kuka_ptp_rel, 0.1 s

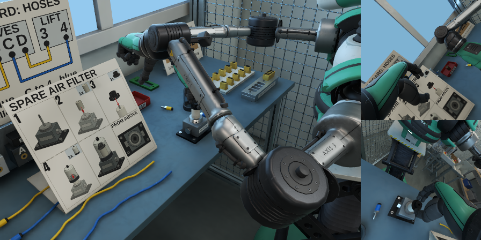R joints 96 3 -80 54 118 -105 -100, 471 54 117, 2 -1 -100, -93 36 -2, 24, tips 15 27 124, 23 65 125, 6 67 125, -10 40 66, -21 39 60. L joints 93 73 -60 110 91 -53 -3, 559 234 291, 41 -13 -90, -70 59 -40, 50, tips 15 -14 125, 23 -79 126, 6 -79 125, -10 -40 66, -21 -39 59. Torso joints 230. Base. Camera 159 839 627, 35 -75 -56, -91 -42 -1

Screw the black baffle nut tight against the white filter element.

R: PTP_REL {A1 -1.05, A2 3.81, A3 1.12, A4 5.16, A5 0.04, A6 5.38, A7 8.93}
R: GRIP(15.6)
R: SET_thumb({thumb_x 0.0, thumb_y -4.2, thumb_z 0.0})
R: SET_index({index_x 0.0, index_y -3.7, index_z 0.0})
R: SET_middle({middle_x 0.0, middle_y 3.6, middle_z 0.0})
L: PTP_REL {A1 0.03, A2 0.01, A3 0.01, A4 0.08, A5 -0.04, A6 -0.03, A7 0.08}
L: GRIP(50.1)
